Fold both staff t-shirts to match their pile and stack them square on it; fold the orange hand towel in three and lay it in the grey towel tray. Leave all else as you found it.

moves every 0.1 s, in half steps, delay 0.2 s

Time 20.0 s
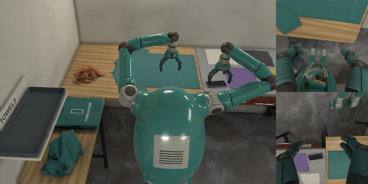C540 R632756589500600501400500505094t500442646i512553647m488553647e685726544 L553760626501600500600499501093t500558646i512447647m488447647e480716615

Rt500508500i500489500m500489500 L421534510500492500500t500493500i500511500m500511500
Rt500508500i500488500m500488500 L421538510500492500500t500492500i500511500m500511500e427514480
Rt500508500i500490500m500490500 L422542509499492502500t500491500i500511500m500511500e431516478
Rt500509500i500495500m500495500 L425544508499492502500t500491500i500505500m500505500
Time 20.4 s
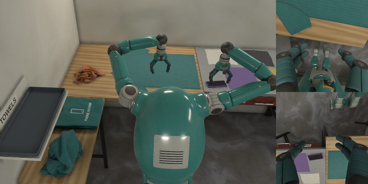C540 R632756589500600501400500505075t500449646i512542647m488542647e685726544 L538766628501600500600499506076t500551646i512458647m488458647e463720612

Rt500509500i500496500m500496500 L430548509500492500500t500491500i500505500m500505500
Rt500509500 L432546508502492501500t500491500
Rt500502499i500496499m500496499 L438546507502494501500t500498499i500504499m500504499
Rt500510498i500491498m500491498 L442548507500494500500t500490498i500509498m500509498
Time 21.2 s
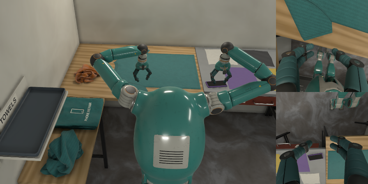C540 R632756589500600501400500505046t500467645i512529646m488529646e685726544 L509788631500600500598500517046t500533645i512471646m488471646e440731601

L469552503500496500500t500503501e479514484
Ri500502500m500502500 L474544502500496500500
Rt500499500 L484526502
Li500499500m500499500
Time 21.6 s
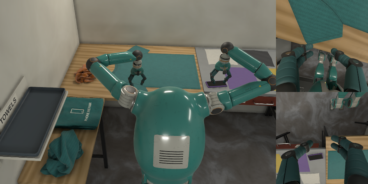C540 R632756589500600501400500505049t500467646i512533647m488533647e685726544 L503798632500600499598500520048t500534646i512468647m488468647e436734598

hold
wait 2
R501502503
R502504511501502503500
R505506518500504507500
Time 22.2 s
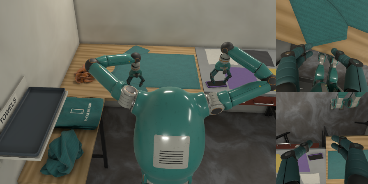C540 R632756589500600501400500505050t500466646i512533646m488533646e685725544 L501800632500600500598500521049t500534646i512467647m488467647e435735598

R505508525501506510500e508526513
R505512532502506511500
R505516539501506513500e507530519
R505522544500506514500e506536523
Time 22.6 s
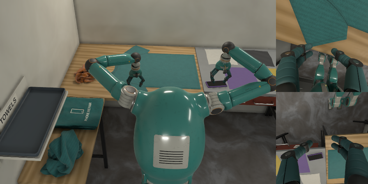C540 R633757595493600502401493509050t500466646i512533646m488533646e686729546 L501800632500600500598500521049t500534646i512467647m488467647e435735598

R504526553502506516500e505542529
R501532556501506513500e500540536
R498536561500506512500
R490538566500506512500 L500500500
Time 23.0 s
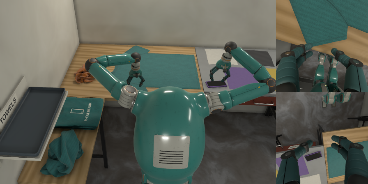C540 R634762604484599502402484513050t500466646i512533646m488533646e687738552 L501800632500600500598500521049t500534646i512467647m488467647e435735598

R486544568498504511500e490536551
R481548569497502508500e486526551
R476550568498500503500e482522553
R470552567e476520558
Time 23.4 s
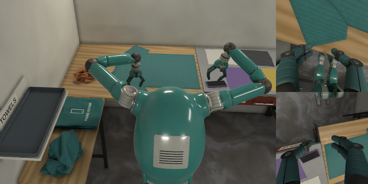C540 R631772620475597500404476516050t500466646i512533646m488533646e685745563 L501800632500600500598500521049t500534646i512467647m488467647e435734598

R467554565498498496500e472518561
R466550562497496493500e469514561
R465548556499494490500e466506559
R466544552500494488500e465500553
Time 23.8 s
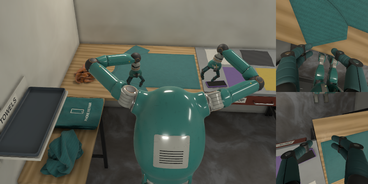C540 R624783634477597497404478515050t500466646i512533646m488533646e678749577 L501800632500600500598500521049t500534646i512467647m488467647e435735598

R469538547503494488500e463492550
R472538542503494485500e467492543
R477530538503494485500e466490540
R481526533503494485500e467490536
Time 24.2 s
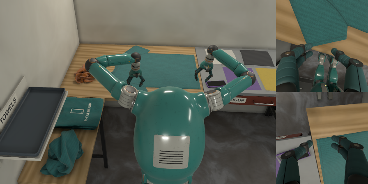C540 R618791643485599497402486511050t500466646i512533646m488533646e671748588 L501800632500600500598500521049t500534646i512467647m488467647e435735598

R486516529506494487500e471486529
R490516522505496489500e478490522
R492510516503498492500e481490518
R495504511502498494500
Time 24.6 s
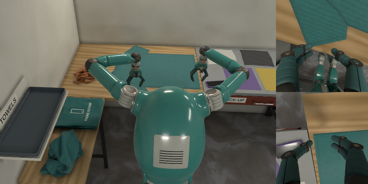C540 R614797650496600499400496506050t500466646i512533646m488533646e664746594 L501800632500600500598500521049t500534646i512467647m488467647e435735598

R497504505
hold
hold
hold
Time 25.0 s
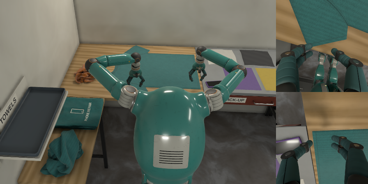C540 R613798652500600500400500505050t500466646i512533646m488533646e663746596 L501800632500600500598500521049t500534646i512467647m488467647e435734598

R499510502 L499508502500496500500
R498520503 L496518502500492500500
R498530503 L495524504500488500500
R498532503 L495526504502488501500
R495534504 L495528504502486501500
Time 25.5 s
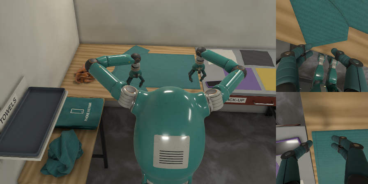C540 R613800653500600500400500505050t500466646i512533646m488533646e662747596 L501803632500600500597500525049t500534646i512467647m488467647e435736598

R495534504 L493528503500486500500
R498532503 L493524503500488500500
R498524503 L496520502500490500500
R499514502 L499512502
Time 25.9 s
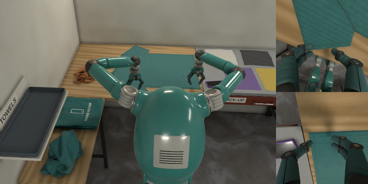C540 R612808653500600500400500505050t500466646i512533646m488533646e661751597 L500808633500600500594500534049t500534646i512467647m488467647e435738598

hold
hold
hold
R500502500 L500502500
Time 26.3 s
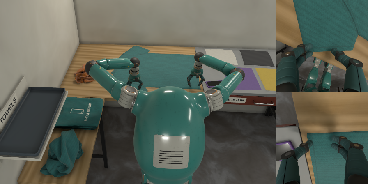C540 R612810654500600500400500505050t500466646i512533646m488533646e661752597 L499811633500600500593500537049t500534646i512467647m488467647e435739598

R500504500 L500504500
R500506500 L500506500
R500506500 L500506500
R500506500 L500506500
R500506500 L500506500
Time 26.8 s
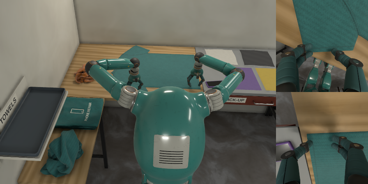C540 R612811654500600500400500505050t500466646i512533646m488533646e661752597 L499811633500600500593500537049t500534646i512467647m488467647e435739598

R500506500 L500508500
R500506500 L498508499
R500506500 L498506499
R498506499 L500506500
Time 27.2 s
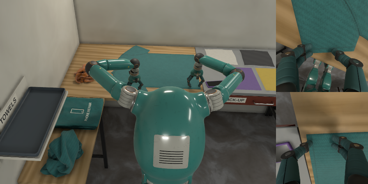C540 R612813654500600500400500505050t500466646i512533646m488533646e661753597 L499813633500600500593500537049t500534646i512467647m488467647e435740598

R500508500 L500506500
R500508500 L500506500
R500506500 L500506500
R500506500 L500506500
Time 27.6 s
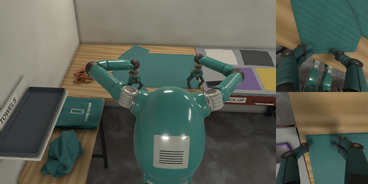C540 R612814654500600500400500505050t500466646i512533646m488533646e661754597 L499814633500600500593500537049t500534646i512467647m488467647e435741599

R500506500 L500506500
R500508500 L500506500
L500506500
hold
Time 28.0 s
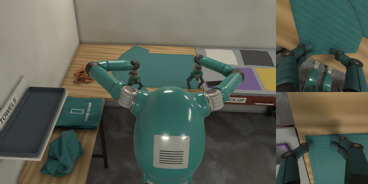C540 R612815654500600500400500505050t500466646i512533646m488533646e661754597 L499816633500600500593500537049t500534646i512467647m488467647e435741599

Rm500501501
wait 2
L501502503
Ri500501501 L501504503
L500506500
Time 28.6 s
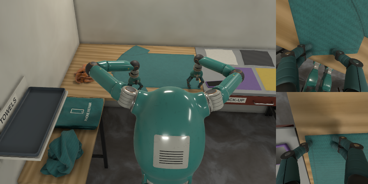C540 R612815654500600500400500505050t500466645i512533646m488532646e661754597 L499816633500600500593500537049t500534646i512467647m488467647e435742599

L500508500
Rt500501500
R500506500m500502501
L500506500t500501500
Ri500501500
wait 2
Rt500502500i500498500m500499501 Lt500499500i500502500m500501500
Rt500505500i500495500m500495500 Lt500495500i500505500m500505500
hold
Rt500505500i500495500m500494500 Lt500495500i500505500
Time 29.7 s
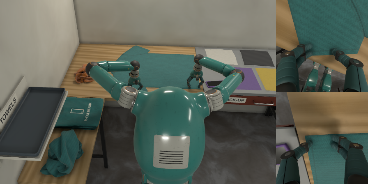C540 R612815654500600500400500505049t500466645i512532647m488532647e661754597 L499816633499600500593500537049t500534645i512467647m488467646e435742599

Rt500505500i500494500m500495500 Lt500495500i500505500m500505500
Rt500505500m500495500 Lt500495500i500505500m500505500
Rt500505500i500494500m500495500 Lt500495500i500505500
Rt500505500i500494500m500495500 L498508499t500495500i500505500m500504500
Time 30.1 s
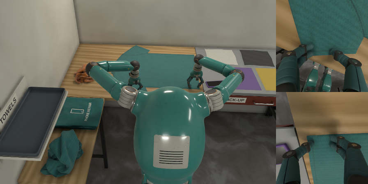C540 R612815654500600500400500505039t500472646i512527647m488528647e661754597 L499816633500600500593500537039t500529645i512472647m488472646e435742599

Rt500505500i500494500m500495500 Lt500495500i500505500m500504500
Rt500505500i500494500m500495500 Lt500495500i500505500m500504500
Rt500505500i500494500m500495500 L500506500t500495500i500505500m500504500
Rt500505500i500494500m500495500 Lt500495500i500505500m500504500
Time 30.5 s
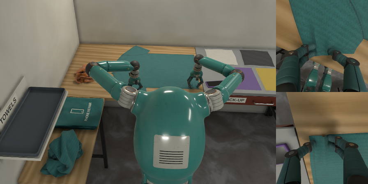C540 R612815654500600500400500505028t500477645i512521647m488523647e661754597 L499816633500600501593500537029t500524645i512478646m488477646e435742599

Rt500505500i500494499m500495500 Lt500495500i500504500m500504500
Rt500505500i500493499m500495500 L498508499t500495500i500504500m500504500
Rt500505500i500494499m500495500 Lt500495500i500504500m500504500
Rt500505500i500495500m500494500 Lt500495500i500504500m500504500
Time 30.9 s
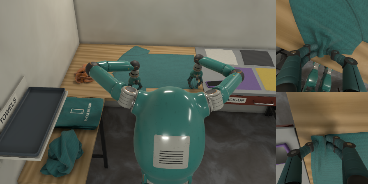C540 R612815654500600500400500505017t500483645i512515647m488519647e661754597 L500816633500600501593500537020t500519646i512483646m488481646e435742599

Rt500505500i500495500m500494500 L497506498t500495500i500504501m500504501
Rt500505500i500495500m500494500 Lt500495500i500504501m500504501
Rt500505500i500494500m500494500 Lt500494500i500505500m500504500
Rt500505500i500494499m500493499 L498508499t500494500i500506500m500505500
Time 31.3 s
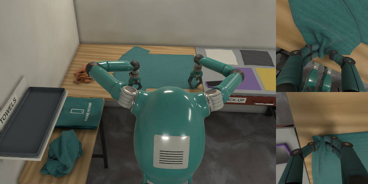C540 R612815654499600500400499505009t500487645i512511647m488516647e661754597 L500816633500600501593500537013t500516646i512486647m488485646e435742599

Rt500506500i500493499m500493499 Lt500494500i500506500m500505500
Rt500501499i500492499m500495499 Lt500499499i500506500m500505500
Rt500508497i500492497m500493498 Li500506499m500505500
R503506499t500518491i500484493m500485494 L496508499i500507499m500505500
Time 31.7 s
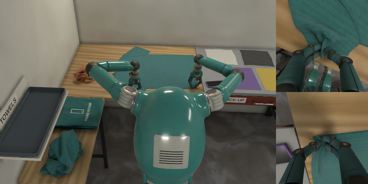C540 R612814654499600500400499505004t500490647i512510648m488512648e661754597 L500816633500600501593500537003t500512646i512492647m488490647e435742599

Rt500527486i500478489m500479490 Lm500505500
Rt500527484i500477488m500478489 Lt500499500i500505500m500505500
R503506499t500526485 Lm500506500
R503508499 L500506500t500493498i500505498m500505498
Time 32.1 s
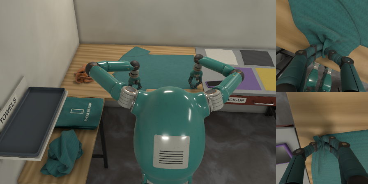C540 R612815654500600500400500505001t500492646i512508648m488510647e661754597 L499816633500600500593500537001t500514646i512497647m488495647e435742599

Lt500482492i500513493m500512494
Lt500473486i500520489m500518489
Lt500473485i500520488m500519489
L498506499i500520489
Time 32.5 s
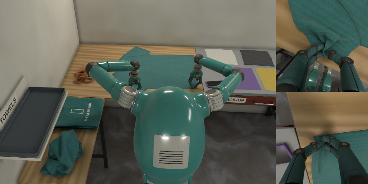C540 R612815654499600500400499505001t500492646i512508648m488510647e661754597 L499816633500600500593500537000t500513646i512498647m488498646e435742599

hold
R504506501 L498508499
hold
Lt500474486
R503508499
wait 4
R503506499
L498506499
hold
R503508499
L498508499
R503506499
hold
R503508499
hold
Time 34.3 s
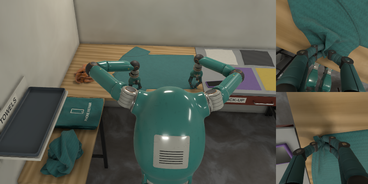C540 R612815654499600500400499505000t500492646i512508648m488510647e661754597 L500816633500600501593500537000t500513645i512499646m488498646e435742599

hold
R491502499 L501502498
R478498497 L505496496
R467494495m500480490 L509490494
R467488495 L512486493
R472486491 L510484492
R480488487i500479489 L507482490
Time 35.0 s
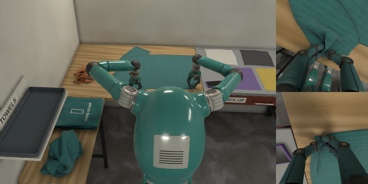C540 R607814653500600500400500505000t500493645i512507647m488509646e658754599 L501815632500600500593500537000t500512645i512499646m488498646e436741599

R487490480 L504480483
R490490475 L502480475
R492490466 L500480467
R493492457 L500478460
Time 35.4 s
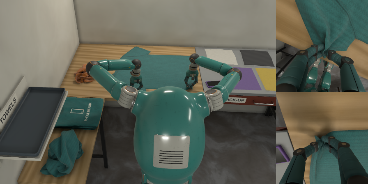C540 R603811650500600500400500505000t500493645i512507647m488509646e659753599 L502811630500600500593500537000t500512645i512499646m488498646e435739599

R493492450 L501476455
R492492447498500499500 L500476452
R492492447 L499476451
R495490449 L499474451
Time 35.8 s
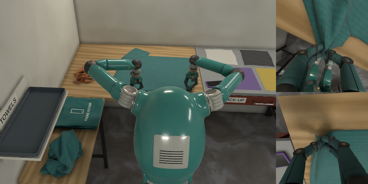C540 R601809640500600500400500505000t500493645i512507647m488509646e663752596 L502806621499600500593500537000t500512645i512499646m488498646e432737595

R496490452 L500472457498502499500
R496490455 L499472461497504501500
R495488456 L499470466497508501500
R496486459e512484489 L498470467498510499500
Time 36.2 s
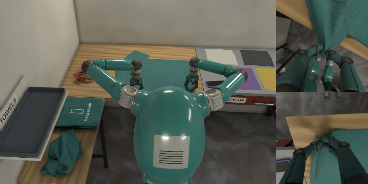C540 R600807630501600500400501505000t500493645i512507647m488509646e666751593 L502800611500600500593500536000t500512645i512499646m488498646e430733592

R496486462 L498468470500510500500
R495486463 L498468470500508500500e495478485
R496486466 L499470473500508500500
R498488470 L499472476498508499500e497494491
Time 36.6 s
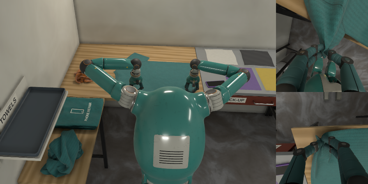C540 R599804620501600500400501505000t500493645i512507647m488509646e668748591 L502792603500600500596500529000t500512645i512499646m488498646e429729588

R499490476 L500476481497508501500e497528508
R498492482 L499482487e500562522
R498494484e498498499 L499486490500504500500e504578527
R499494483e503494495 L500486488500504500500e512582532
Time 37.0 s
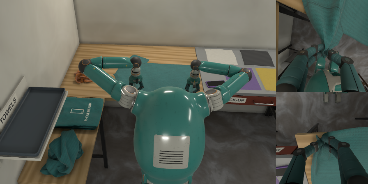C540 R599802615501600500400501505000t500493645i512507647m488509646e669746590 L502787599500600499597501524000t500512645i512499646m488498646e428734589

R499492480 L502480487500504500500e525586538
R499492483 L500482488500504500500e526576534
L499490494e517542518
hold
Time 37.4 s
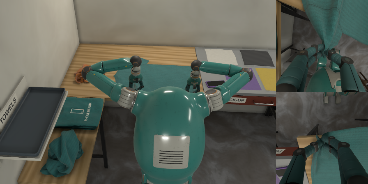C540 R599800611501600500400501505000t500493645i512507647m488509646e670745589 L502784596500600499598500522000t500512645i512499646m488498646e432752596

hold
hold
hold
hold
hold
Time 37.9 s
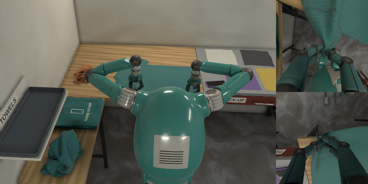C540 R599800611501600500400501505000t500493645i512507647m488509646e670745589 L501783596500600499598500521000t500512645i512499646m488498646e432753597

hold
L501500503
R501498506 L501496510500502500500
R502494511497500501500 L501494520500504500500e498488499
R503492514494500501500 L501492527502506501500e495474497
R503494514 L502490530503506499500e494470494
R505494515497500501500 L501490532501506498500e494474494
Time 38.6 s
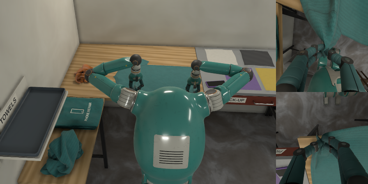C540 R599799612500600498400500505000t500493645i512507647m488509646e670745589 L502782600499600499598501518000t500512645i512499646m488498646e432751597

R505492515496500499500 L501492532500506500500e498472496
R505494518494500501500 L500492533500506500500e498474496
R504494519494498501500 L502490537503506499500e501474498
R505496518 L502492537503508499500e503476499
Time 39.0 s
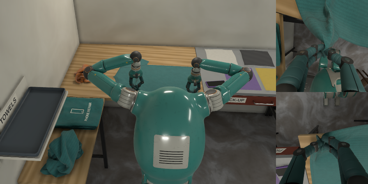C540 R600797616500600495400500505000t500493645i512507647m488509646e669745590 L502780607500600500599500514000t500512645i512499646m488498646e432745596

R505494518496500499500 L501492539500508500500e506476502
R506494520493500500500 L501492542500508500500e505480503
R506498520490500501500 L500494543500508500500e508482506
R506498520490500501500 L499492545500508500500e510482507
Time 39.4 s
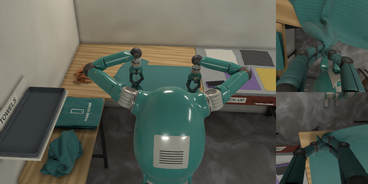C540 R601796620500600490400500505000t500493645i512507647m488509646e668745591 L502779615500600500600500508000t500512645i512499646m488498646e433740596

R506494520490500501500 L501490546503510499500e512486508
R506498520488500500500 L502494547503510499500e513500513
R506498523488500500500 L501494549500510500500e513496513
R507502522487500501500 L500496548499510502500e514486512
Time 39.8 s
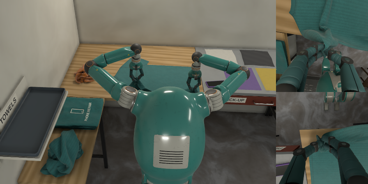C540 R602795624499598482400500505000t500493645i512507647m488509646e665745594 L502777625500600501600500501000t500512645i512499646m488498646e435738598

R506496523489500502500 L501492546500510500500
R504502519490500501500 L503502543498508499500
R504504519491500499500 L502510544497508501500
R503506521491500499500 L502518544497508501500
